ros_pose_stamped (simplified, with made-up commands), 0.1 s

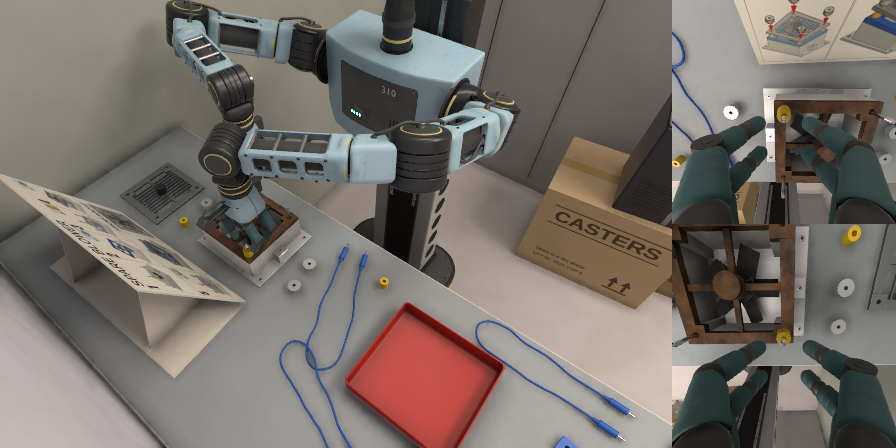R 375 -150 114, 0 0 -100, 0 -100 0, 37, tips 19 -26 131, 19 27 131, -19 27 131, -19 -27 131. L 499 -28 114, 0 0 -100, 0 -100 0, 37, tips 19 26 131, 19 -27 131, -19 -27 131, -19 27 131. Base. Camera 789 454 806, -47 -41 -78, -63 78 -3
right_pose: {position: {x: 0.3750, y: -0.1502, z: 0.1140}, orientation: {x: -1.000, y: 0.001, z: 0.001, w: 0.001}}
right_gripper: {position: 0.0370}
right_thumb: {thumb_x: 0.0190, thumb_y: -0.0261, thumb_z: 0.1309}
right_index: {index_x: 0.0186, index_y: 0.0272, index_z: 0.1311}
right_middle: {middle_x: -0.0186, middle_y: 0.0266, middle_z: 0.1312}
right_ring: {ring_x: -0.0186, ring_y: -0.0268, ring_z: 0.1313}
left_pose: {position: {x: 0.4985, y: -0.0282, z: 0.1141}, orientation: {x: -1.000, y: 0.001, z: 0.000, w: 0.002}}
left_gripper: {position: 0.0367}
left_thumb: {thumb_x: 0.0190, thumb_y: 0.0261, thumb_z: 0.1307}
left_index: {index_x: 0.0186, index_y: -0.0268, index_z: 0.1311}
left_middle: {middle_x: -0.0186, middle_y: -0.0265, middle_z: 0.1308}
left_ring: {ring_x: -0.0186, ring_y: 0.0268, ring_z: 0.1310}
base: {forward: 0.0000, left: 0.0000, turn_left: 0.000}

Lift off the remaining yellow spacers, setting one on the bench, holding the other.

right_pose: {position: {x: 0.3750, y: -0.1495, z: 0.0893}, orientation: {x: -1.000, y: 0.001, z: 0.000, w: 0.001}}
right_gripper: {position: 0.0163}
right_thumb: {thumb_x: 0.0190, thumb_y: -0.0141, thumb_z: 0.1309}
right_index: {index_x: 0.0186, index_y: 0.0152, index_z: 0.1311}
right_middle: {middle_x: -0.0186, middle_y: 0.0146, middle_z: 0.1312}
right_ring: {ring_x: -0.0186, ring_y: -0.0148, ring_z: 0.1313}
left_pose: {position: {x: 0.4978, y: -0.0282, z: 0.0894}, orientation: {x: -1.000, y: 0.002, z: -0.001, w: 0.001}}
left_gripper: {position: 0.0169}
left_thumb: {thumb_x: 0.0190, thumb_y: 0.0151, thumb_z: 0.1307}
left_index: {index_x: 0.0186, index_y: -0.0148, index_z: 0.1311}
left_middle: {middle_x: -0.0186, middle_y: -0.0155, middle_z: 0.1308}
left_ring: {ring_x: -0.0186, ring_y: 0.0148, ring_z: 0.1310}
base: {forward: 0.0001, left: 0.0000, turn_left: 0.000}
